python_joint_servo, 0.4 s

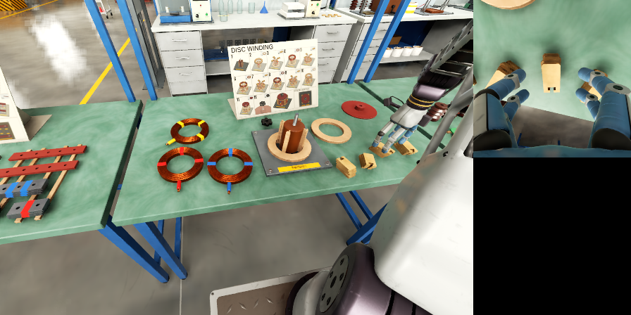R joints 46 42 87 0 51 24, 718 -456 908, 0 0 -100, 33 -94 -1, 78, tips 19 -47 147, 18 47 147, -18 48 147, -18 -47 147. Torso joints 402. Base. Camera 294 176 1374, 68 -12 -72, -17 -99 0
arm.servo_j([0.811, 0.738, 1.522, 0.001, 0.887, 0.425])
arm.gripper.move(0.078)
arm.move_thumb(0.019, -0.047, 0.147)
arm.move_index(0.018, 0.047, 0.147)
arm.move_middle(-0.018, 0.048, 0.147)
arm.move_ring(-0.018, -0.047, 0.147)
torso.move(0.402)
base.move(0.000, 0.000, 0.000)

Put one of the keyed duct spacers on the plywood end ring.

arm.servo_j([0.810, 0.762, 1.551, -0.002, 0.825, 0.427])
arm.gripper.move(0.048)
arm.move_thumb(0.019, -0.032, 0.147)
arm.move_index(0.018, 0.029, 0.147)
arm.move_middle(-0.018, 0.029, 0.147)
arm.move_ring(-0.018, -0.029, 0.147)
